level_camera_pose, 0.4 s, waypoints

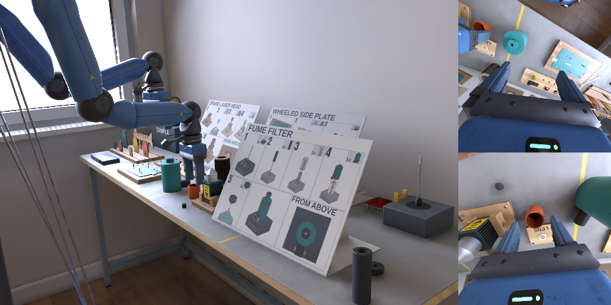R -136 382 1284, 0 100 0, -56 0 83, 62. L -268 217 1439, 0 100 0, -76 0 65, 94. Base. Camera 1208, -1 23 97, 100 5 0
R466595571500600500444500583062 L433554610500600500424500565094 B500500500

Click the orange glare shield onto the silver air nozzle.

R465606571500600500444500583062
